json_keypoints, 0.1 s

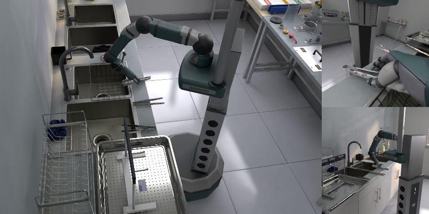R 454 -44 35, -33 -43 -84, -80 61 0, 26, tips 15 26 125, 24 66 125, 6 67 125. Base. Camera -24 1459 1376, 14 -69 -71, -96 -26 7
{"arm": {"points": [493.9, 7.9, 135.9, 472.5, -58.0, 35.3, 436.0, -30.3, 35.3], "thumb": [15.2, 25.7, 124.8], "index": [23.7, 66.1, 125.4], "middle": [6.4, 66.8, 125.2]}, "base": [0.0, 0.0, 0.000]}

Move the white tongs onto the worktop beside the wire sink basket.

{"arm": {"points": [494.2, 8.1, 126.8, 466.9, -53.4, 26.2, 442.4, -34.7, 26.2], "thumb": [14.8, 29.3, 124.1], "index": [23.4, 64.7, 124.7], "middle": [7.0, 65.1, 124.5]}}
